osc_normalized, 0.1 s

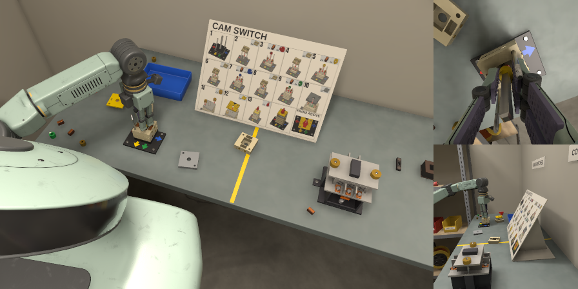R 665 86 79, 0 0 -100, -59 -81 0, 16. Base. Camera 24 -224 885, 59 7 -80, 16 -99 2

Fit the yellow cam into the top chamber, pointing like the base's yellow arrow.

[0.000, 0.000, 0.000, 0.000, 0.000, 0.000, 0.77, 0.000, 0.000, 0.000]
